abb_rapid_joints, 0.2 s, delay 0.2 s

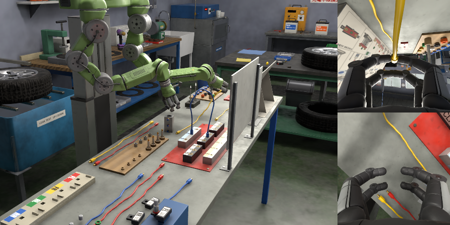R joints -47 -36 67 77 36 -109 123, 351 95 85, 20 23 -95, 76 -65 1, 27, tips 18 -22 131, 18 22 131, -18 22 131, -18 -21 131. L joints 14 -16 49 68 -23 -90 3, 497 490 121, 17 80 -57, -98 21 -1, 9, tips 18 14 130, 18 -12 130, -18 -6 129, -18 5 129. Torso joints 804. Base. Camera 1174 -1549 720, -43 84 -34, 89 46 1
T_ROB_R: MoveAbsJ [-46.9,-35.8,66.8,77.0,35.7,-109.5,123.0], vmax, fine, tool0;
T_ROB_R: g_MoveTo 27.2;
T_ROB_R: Set_thumb [18.3,-21.5,130.7];
T_ROB_R: Set_index [18.4,21.7,130.9];
T_ROB_R: Set_middle [-18.4,21.9,130.8];
T_ROB_R: Set_ring [-18.4,-21.5,130.6];
T_ROB_L: MoveAbsJ [13.7,-15.9,49.0,67.7,-23.0,-90.2,2.7], vmax, fine, tool0;
T_ROB_L: g_MoveTo 9.3;
T_ROB_L: Set_thumb [17.8,13.5,129.9];
T_ROB_L: Set_index [18.4,-11.8,130.0];
T_ROB_L: Set_middle [-18.4,-5.8,128.8];
T_ROB_L: Set_ring [-18.4,4.5,129.2];
Set_torso [804.2];
Set_base [0.0,0.0,0.0];

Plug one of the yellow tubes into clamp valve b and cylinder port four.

T_ROB_R: MoveAbsJ [-46.2,-37.0,65.8,79.4,35.3,-106.8,119.2], vmax, fine, tool0;
T_ROB_R: g_MoveTo 27.1;
T_ROB_R: Set_thumb [18.2,-22.0,130.4];
T_ROB_R: Set_index [18.4,21.5,130.9];
T_ROB_R: Set_middle [-18.4,22.7,130.9];
T_ROB_R: Set_ring [-18.4,-21.4,130.6];
T_ROB_L: MoveAbsJ [6.8,-21.9,56.3,77.4,-23.2,-94.9,-4.2], vmax, fine, tool0;
T_ROB_L: g_MoveTo 0.0;
T_ROB_L: Set_thumb [18.8,-4.0,117.4];
T_ROB_L: Set_index [18.4,15.2,109.0];
T_ROB_L: Set_middle [-18.4,18.2,108.8];
T_ROB_L: Set_ring [-18.4,-20.5,108.2];
Set_base [0.1,0.2,0.0];
